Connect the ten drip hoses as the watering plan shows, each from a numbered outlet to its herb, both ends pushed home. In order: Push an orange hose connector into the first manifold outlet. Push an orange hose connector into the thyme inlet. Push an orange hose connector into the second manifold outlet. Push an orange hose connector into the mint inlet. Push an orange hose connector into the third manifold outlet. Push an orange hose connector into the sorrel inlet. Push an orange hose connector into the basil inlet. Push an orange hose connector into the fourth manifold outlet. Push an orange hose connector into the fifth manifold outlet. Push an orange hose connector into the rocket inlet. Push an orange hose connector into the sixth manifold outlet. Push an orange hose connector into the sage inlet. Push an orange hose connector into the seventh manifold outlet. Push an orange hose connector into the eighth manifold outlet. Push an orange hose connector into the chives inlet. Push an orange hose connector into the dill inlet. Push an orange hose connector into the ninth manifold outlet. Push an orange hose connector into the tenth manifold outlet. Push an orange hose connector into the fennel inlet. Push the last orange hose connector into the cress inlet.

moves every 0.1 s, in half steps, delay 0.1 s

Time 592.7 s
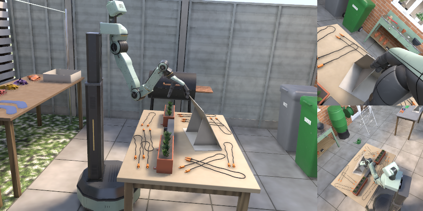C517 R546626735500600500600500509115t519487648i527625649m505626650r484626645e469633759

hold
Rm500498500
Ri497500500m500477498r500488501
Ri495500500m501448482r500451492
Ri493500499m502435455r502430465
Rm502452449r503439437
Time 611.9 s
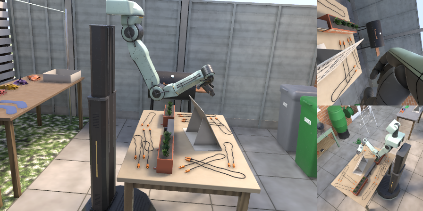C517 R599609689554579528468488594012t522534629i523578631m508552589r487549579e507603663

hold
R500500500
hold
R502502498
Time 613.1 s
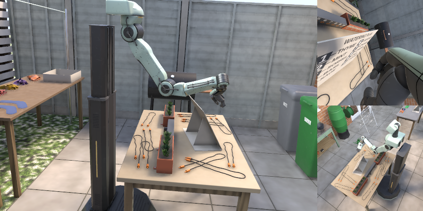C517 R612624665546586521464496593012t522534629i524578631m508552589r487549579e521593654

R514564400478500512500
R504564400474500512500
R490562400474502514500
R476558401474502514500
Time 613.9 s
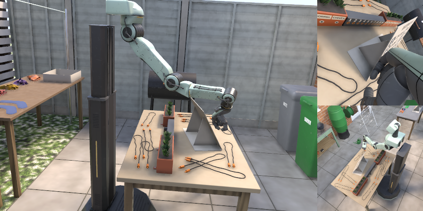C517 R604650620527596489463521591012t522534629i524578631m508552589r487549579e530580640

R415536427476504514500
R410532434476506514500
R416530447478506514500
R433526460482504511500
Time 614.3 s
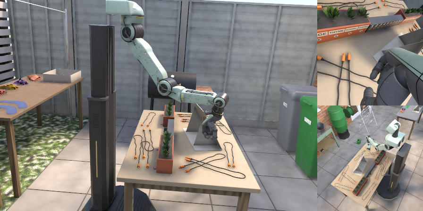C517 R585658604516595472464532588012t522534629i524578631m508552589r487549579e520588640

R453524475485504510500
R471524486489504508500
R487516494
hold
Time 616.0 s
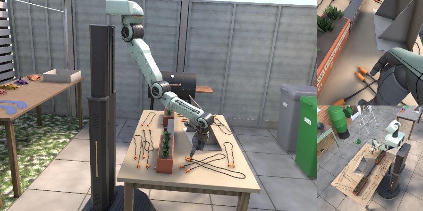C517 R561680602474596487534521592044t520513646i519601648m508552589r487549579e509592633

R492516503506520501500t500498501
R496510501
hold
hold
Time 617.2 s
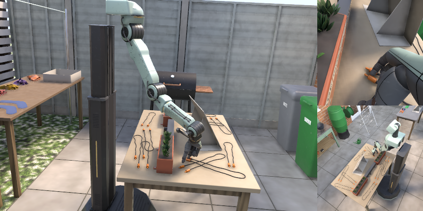C517 R554690605472596496548517586046t519511647i519601648m508552589r487549579e504595633

R506508509t499500500
R504504513
R507502515
R511502520
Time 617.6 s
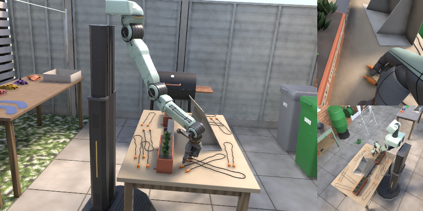C517 R555692607472596496548518586046t518512647i519600648m508552589r487549579e505595634

R516502526
R517500530
R515496528
R509486517
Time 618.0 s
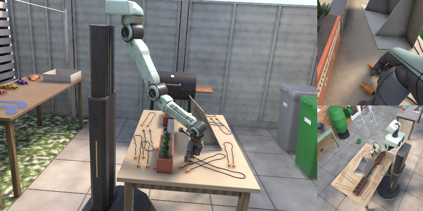C517 R558692613472596496548518586046t518512647i519600648m508552589r487549579e505596637

R506478509502502498500
R523480515507510495500
R543488525517520491500
R556492531520524489500
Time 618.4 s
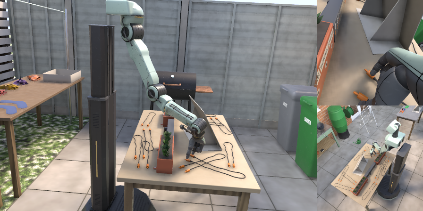C517 R562688617474597501553513584046t518512647i519600648m508552589r487549579e504598639

R553494530518522487500
R532496519511514490500
hold
hold
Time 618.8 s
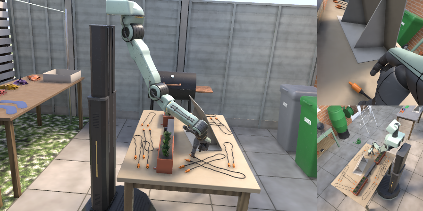C517 R572687623482597514564500577046t518512647i519600648m508552589r487549579e507596638

hold
R498504500500502500500t502500499i500498497
R496508503500504500500t502504493i501495491
R497510505500506500500t503508486i502492486
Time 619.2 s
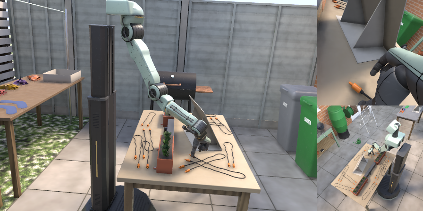C517 R571687623483597514565500576045t519512647i519599647m508552589r487549579e506596638

R496508503500506500500t502510483i502492486
R496508501500506500500t502510488i502491491
R496508503500506500500t501510494i501491496
R496508503500506500500t501510498i502490499
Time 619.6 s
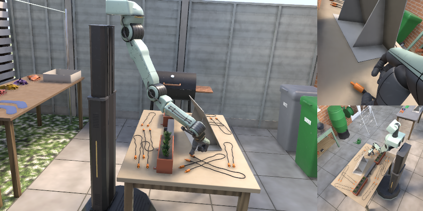C517 R570689623483597515568500573027t522524630i522587631m508552589r487549579e504598639

R494508503500506500500i501494499
R494508503500508500500i500496500
R496508503500508498500t500500499i500498500
R496508503500506498500t499500500
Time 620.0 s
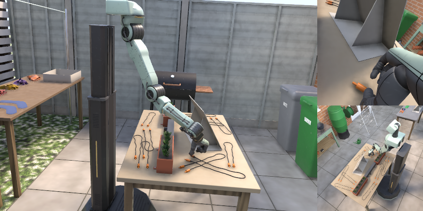C517 R570691624484597516572500569014t522533629i523579630m508552589r487549579e502599640

R494510503500506500500t500502500
R494510503500506500500t501500500i500498499
R496508501500506500500t501504498i501494498m500500497r500500498
R496508501500506500500t500500499i500499500m500500501r500500501
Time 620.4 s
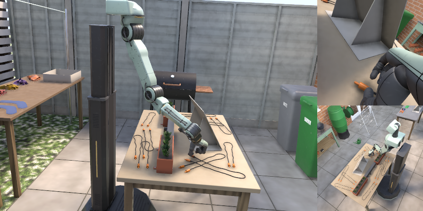C517 R569693625485597517575500566013t523533628i523578630m508552589r487549579e500601642

R496510503500506500500t500501501i500502501m500500501r500500501
R497518505t499500501
R497526505
R498524502
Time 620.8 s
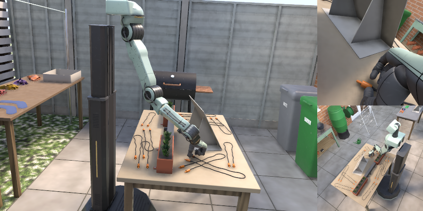C517 R568697625486597518577500564011t522535629i524578631m508552590r487549580e499601642

R500516500
hold
hold
hold
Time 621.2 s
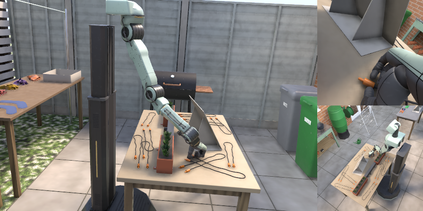C517 R568699625486597518577500564011t522535628i524578631m508552590r487549580e501600640

Rt500499501
R500502500i499500500
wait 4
Ri500499500
hold
hold
Rt500503500i500497500
Rt500504500i501495500
hold
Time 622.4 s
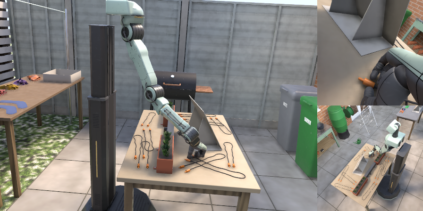C517 R568699625486597517577500564009t522536628i523576630m508552590r487549580e501600641

Ri501495500
Rt500502500i500495500
Ri500495500
Rt500497500i499500500
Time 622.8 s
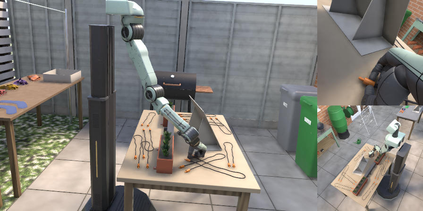C517 R568699625486597517577500564003t522539628i524571631m508552590r487549580e501600640

Rt500501499i500498498m500500499r500500499
Rt500504498i501495497m500500496r500500496
Rt501508497i502493496
R500498500i501494497m500500496r500500496
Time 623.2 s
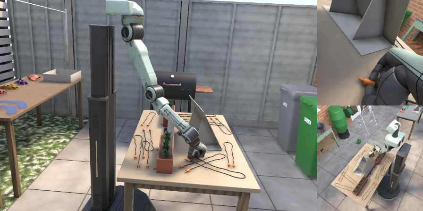C517 R568700625486597518577500564002t522539627i525569629m508552587r487549578e501600640

R500494500t501508497i501493497m500500496r500500497
R500488500t500505499i500495499m500500496r500500497
R500482500t500502500i500497500m500500496r500500497
R500474500m500500496r500501497
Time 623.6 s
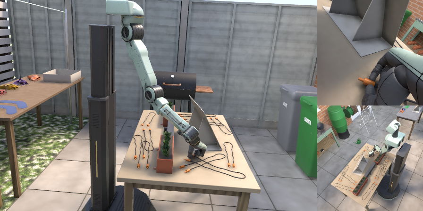C517 R568698625486597517577500564002t522540628i524569630m508552582r487549574e500601641

R500468500m500500496r500501497
R498470502t501503499r500501497
R500474500t501504498i501496497m500501497r500501497
R500482500t501505498i501495497
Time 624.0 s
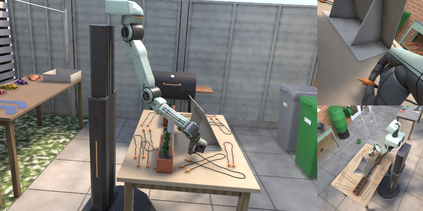C517 R568691625486598517577500564002t522539628i524569631m508552578r487550570e496603644

Ri501496498r499501498
Rt501503499i501497499
hold
Ri500497499
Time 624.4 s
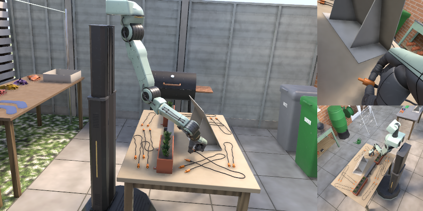C517 R568690625486597518577500564003t522540628i525569630m508553576r486551568e495604645

Rr500500501
hold
hold
R491494522500488500500
